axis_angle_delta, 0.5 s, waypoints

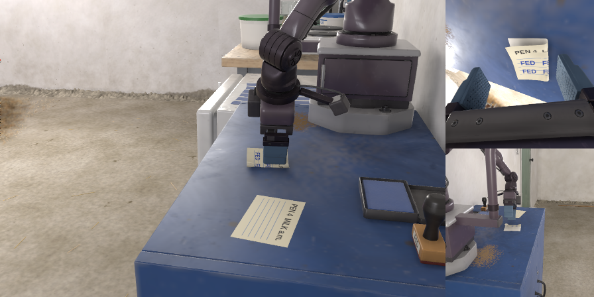R 313 -166 955, -44 -6 -89, 89 9 -45, 94. Camera 1066 -98 1220, -91 -20 -36, -21 98 -1

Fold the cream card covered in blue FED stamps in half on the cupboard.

position: 1.2 0.7 -0.3; rotation: 0.14 -0.99 0.00 11.5; gripper: 3.0
